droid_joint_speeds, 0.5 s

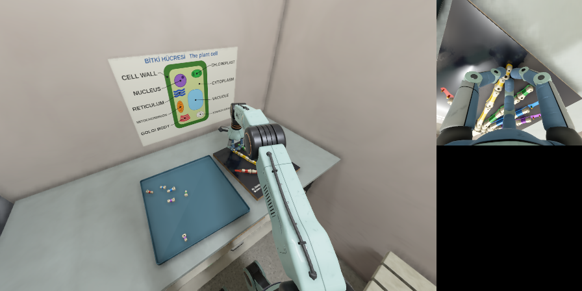R joints 26 54 44 6 71 53, 599 -288 43, 3 1 -100, 18 -98 0, 11, tips 0 -15 146, 10 6 145, -12 7 145. Torso joints 165. Base. Camera 52 165 646, 65 -41 -64, -53 -85 0

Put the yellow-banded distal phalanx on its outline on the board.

[0.00, 0.01, 0.01, 0.00, -0.03, 0.00, 0.94, 0.000, 0.000, 0.000, 0.000, 0.000, 0.000, 0.000, 0.000, 0.000, 0.000, 0.000, 0.000, 0.000]
